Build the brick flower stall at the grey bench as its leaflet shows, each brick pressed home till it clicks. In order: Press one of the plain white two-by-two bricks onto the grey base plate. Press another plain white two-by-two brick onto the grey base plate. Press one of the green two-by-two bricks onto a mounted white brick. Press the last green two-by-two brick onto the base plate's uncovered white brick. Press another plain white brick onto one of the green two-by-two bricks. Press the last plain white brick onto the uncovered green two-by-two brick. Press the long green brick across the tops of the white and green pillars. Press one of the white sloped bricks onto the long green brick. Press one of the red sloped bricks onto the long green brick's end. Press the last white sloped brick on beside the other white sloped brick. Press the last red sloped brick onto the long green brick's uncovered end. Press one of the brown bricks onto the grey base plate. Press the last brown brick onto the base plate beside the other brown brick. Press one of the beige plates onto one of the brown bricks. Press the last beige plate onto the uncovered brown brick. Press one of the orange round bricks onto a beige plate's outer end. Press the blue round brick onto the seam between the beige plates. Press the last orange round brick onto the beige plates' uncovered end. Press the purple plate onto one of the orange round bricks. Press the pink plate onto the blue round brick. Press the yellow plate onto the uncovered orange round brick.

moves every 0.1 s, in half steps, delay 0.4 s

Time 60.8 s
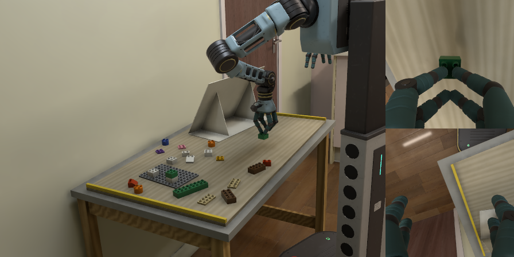C519 R643609769500600500421500439112t519434631i519566631m481566631r481434631e717541756 L563658682500600500429500570005t518511631i519489631m481495629r481507629e521570629

L475498501m500505498
hold
Lt500492497i500512495m500507497r500493497
Lt500491497i500514494m500509496r500491496
Lm500510495
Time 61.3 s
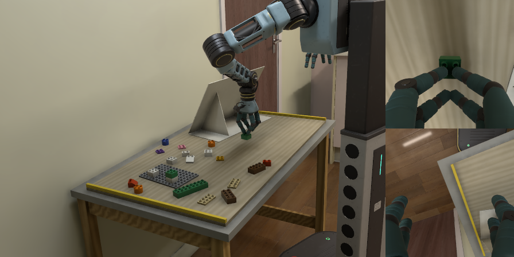C519 R643609769500600500421500439112t519434631i519566631m481566631r481434631e717541756 L547658684500600500426500568005t518511631i519489631m481495629r481507629e518564625

hold
Li500513494m500508496r500492496 B500502500
Lt500492497m500507497r500493497 B499509500
Lt500493497i500512495m500506497r500494497 B498518500
Li500511495 B497528500
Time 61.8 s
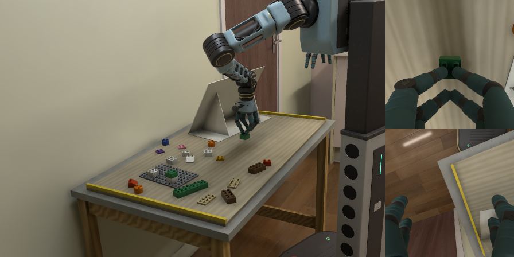C519 R643609769500600500421500439112t519434631i519566631m481566631r481434631e717541756 L546658684500600500426500568005t518511631i519489631m481495629r481507629e518563625

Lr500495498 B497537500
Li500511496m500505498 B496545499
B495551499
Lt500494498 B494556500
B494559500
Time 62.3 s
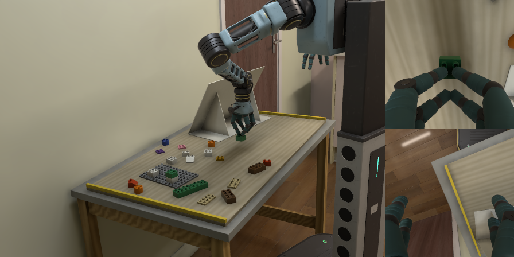C519 R637609763500600500421500439112t519434631i519566631m481566631r481434631e712541752 L540658678500600500426500568005t518511631i519489631m481495629r481507629e512563620

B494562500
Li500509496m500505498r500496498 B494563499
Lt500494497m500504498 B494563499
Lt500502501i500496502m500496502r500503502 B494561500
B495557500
